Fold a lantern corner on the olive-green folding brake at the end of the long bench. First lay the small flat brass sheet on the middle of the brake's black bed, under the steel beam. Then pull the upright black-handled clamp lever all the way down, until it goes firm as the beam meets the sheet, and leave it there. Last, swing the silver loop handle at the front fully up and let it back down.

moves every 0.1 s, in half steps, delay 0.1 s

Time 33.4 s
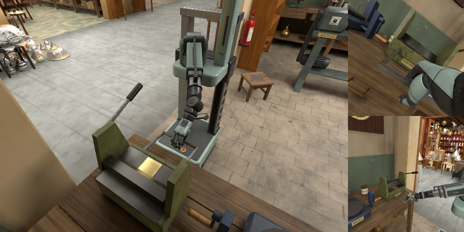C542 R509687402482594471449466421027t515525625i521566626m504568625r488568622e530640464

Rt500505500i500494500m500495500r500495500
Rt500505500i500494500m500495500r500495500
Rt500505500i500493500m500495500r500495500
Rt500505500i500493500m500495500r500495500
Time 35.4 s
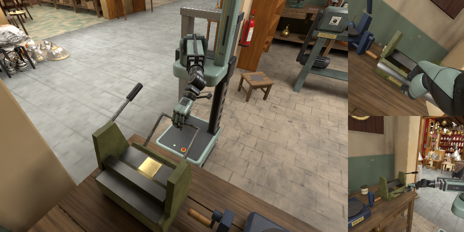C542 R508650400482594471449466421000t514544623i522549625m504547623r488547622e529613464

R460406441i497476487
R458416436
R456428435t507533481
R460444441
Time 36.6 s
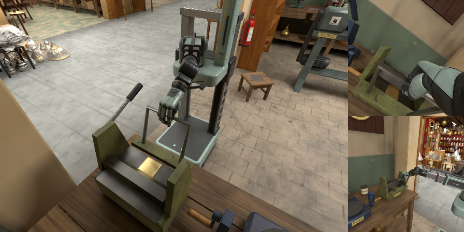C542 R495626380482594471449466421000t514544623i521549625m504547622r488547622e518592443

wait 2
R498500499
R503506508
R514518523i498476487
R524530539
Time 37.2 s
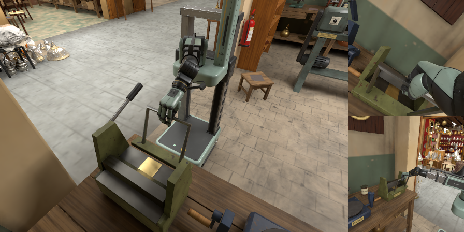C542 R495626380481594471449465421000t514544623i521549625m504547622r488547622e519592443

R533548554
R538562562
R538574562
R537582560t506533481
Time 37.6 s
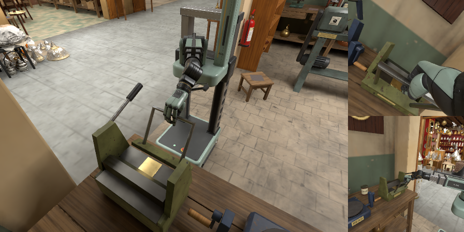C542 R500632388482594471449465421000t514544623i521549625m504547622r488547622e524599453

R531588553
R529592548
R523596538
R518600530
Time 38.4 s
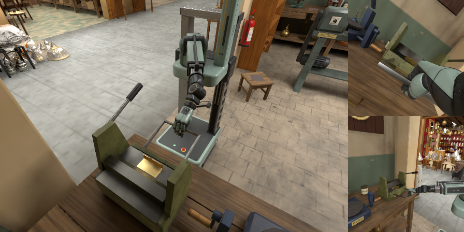C542 R510670403481594470449465421000t514545623i521549625m504547623r488547622e531627466

R493562495
R494546493
R494532493502500501500
R493526495
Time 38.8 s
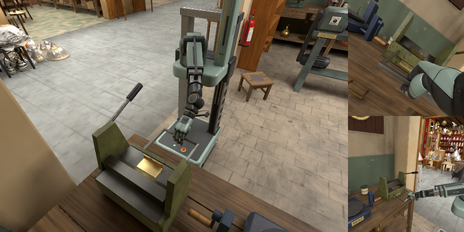C542 R510683402482594471449465421000t514545622i522548625m504547623r488547622e530638465

R493522495
R495518496t507531482
R497510497
Rt507533480i497479488
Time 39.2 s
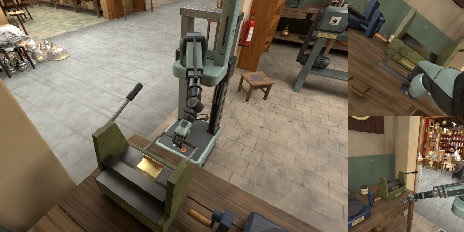C542 R509688401481594471449465421000t514546622i522548625m504547623r488547622e530642463

hold
hold
R498500499t506531481i497478488m501494496
Rt504518490i498489494m500502499r499508501
Rt502492500i500513501m500516502r498521502
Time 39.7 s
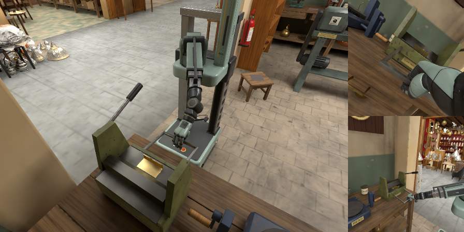C542 R509689401481594471449466421000t514547622i521550625m505549623r488547622e530642463

R498500499t501471503i500523500m499527503r499531501
Rt501468503m500523502r501521499
Rt500478502i500516500m500514500r501510498
Rr501503499
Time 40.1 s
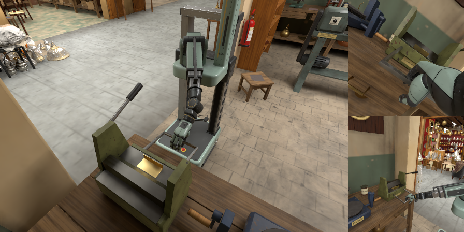C542 R509689401481594471449466421038t515520625i521572626m504575625r487576623e530642463

Rm500502500
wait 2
R497496501
R499488502
R502474505
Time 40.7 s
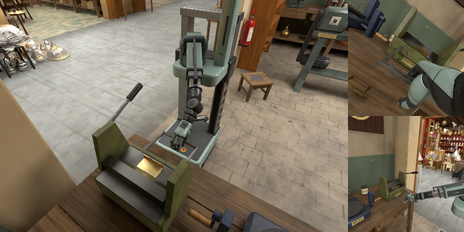C542 R509689401481594471449466421047t515516625i521578626m504578625r488578622e530642463

R506448511
R507422514
R507394514
R504380511
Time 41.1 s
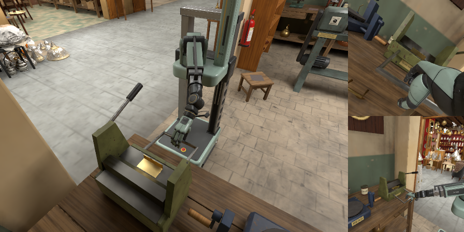C542 R510681403481594472449466421047t515516625i521578626m504578625r488578622e530635465

R504382506
R501396503
R498422499
R496448498
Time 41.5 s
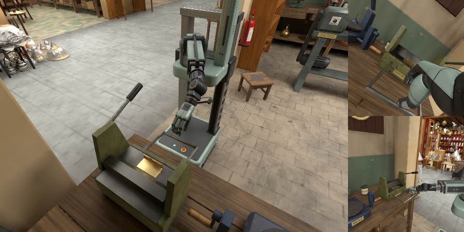C542 R511662404482594472449466421047t515516625i521578626m504578625r488578622e531619467

R496474498
hold
hold
hold
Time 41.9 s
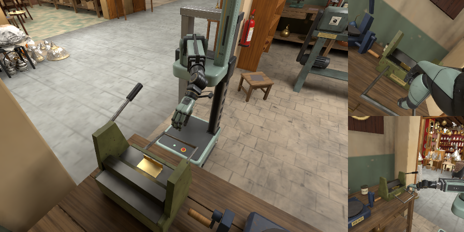C542 R511654404481594472449466421047t515516625i521578626m504578625r488578622e531614467

hold
hold
hold
hold
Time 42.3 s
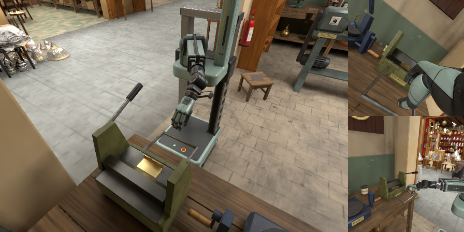C542 R511654404481594471449466421047t515516625i521578626m504578625r488578622e531614467

hold
hold
hold
hold
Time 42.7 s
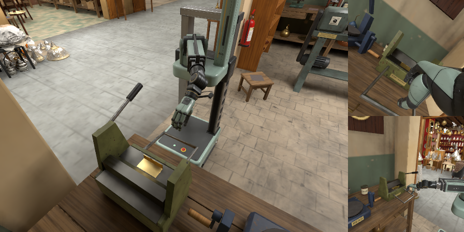C542 R511654404481594471449466421047t515516625i521578626m504578625r488578622e531614467

done
